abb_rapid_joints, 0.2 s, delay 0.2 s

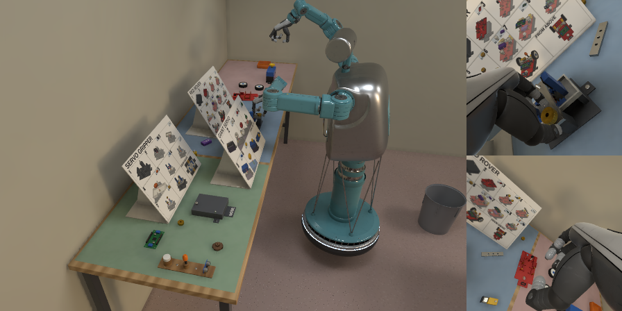R joints 152 48 -95 94 98 -93 46, 520 -249 423, 0 0 -100, 100 0 0, 19, tips 17 23 106, 17 71 107, 6 43 74. L joints 104 9 -97 96 53 -89 98, 555 -10 78, 0 2 -100, -99 -14 0, 20, tips 15 -22 124, 16 -71 126, 6 -44 72. Torso joints 192. Base. Camera 5 1699 996, 32 -76 -56, -93 -38 -2
T_ROB_R: MoveAbsJ [151.5,47.5,-94.6,93.5,97.6,-93.1,45.7], vmax, fine, tool0;
T_ROB_R: g_MoveTo 19.1;
T_ROB_R: Set_thumb [16.5,22.9,106.1];
T_ROB_R: Set_index [16.8,70.9,107.3];
T_ROB_R: Set_middle [6.5,43.2,74.2];
T_ROB_L: MoveAbsJ [103.8,9.1,-97.0,96.1,52.6,-88.7,97.6], vmax, fine, tool0;
T_ROB_L: g_MoveTo 20.0;
T_ROB_L: Set_thumb [15.1,-22.3,124.2];
T_ROB_L: Set_index [15.7,-71.2,125.6];
T_ROB_L: Set_middle [6.0,-43.5,72.4];
Set_torso [192.4];
Set_base [0.0,0.0,0.0];

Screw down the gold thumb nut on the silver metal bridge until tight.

T_ROB_R: Set_thumb [16.5,23.0,106.0];
T_ROB_R: Set_index [16.2,70.9,107.2];
T_ROB_R: Set_middle [6.5,43.2,74.3];
T_ROB_L: MoveAbsJ [103.7,10.1,-96.5,97.2,52.3,-88.1,98.2], vmax, fine, tool0;
T_ROB_L: g_MoveTo 20.3;
T_ROB_L: Set_thumb [14.8,-22.5,124.2];
T_ROB_L: Set_index [14.7,-71.2,125.6];
T_ROB_L: Set_middle [6.0,-43.5,74.4];
Set_base [0.0,0.2,0.0];
